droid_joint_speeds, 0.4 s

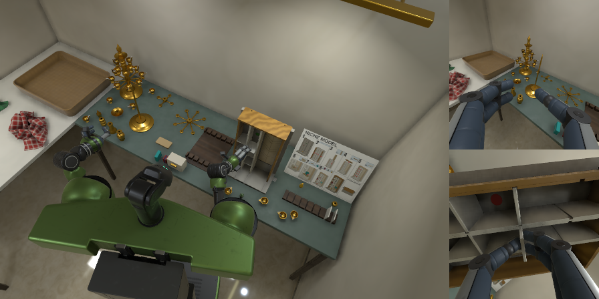R joints -14 1 116 -39 -78 45, 624 -265 1066, 80 -59 7, -7 2 100, 0, tips 0 -11 144, 12 5 146, -12 6 145. L joints 49 11 141 70 -97 76, 501 436 1221, 91 25 -35, 26 -96 0, 34, tips 0 26 145, 12 -25 147, -12 -25 146. Torso joints 633. Base. Camera -217 -183 2276, 56 2 -83, 14 -99 6

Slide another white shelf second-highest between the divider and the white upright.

[-0.01, -0.01, 0.01, -0.01, 0.00, 0.01, 0.97, 0.000, -0.056, 0.026, 0.000, 0.054, 0.026, 0.000, 0.043, 0.019, 0.00, 0.00, 0.00, 0.00, 0.00, 0.00, 0.73, 0.000, 0.000, 0.000, 0.000, 0.000, 0.000, 0.000, 0.000, 0.000, 0.000, 0.000, 0.000, 0.000]
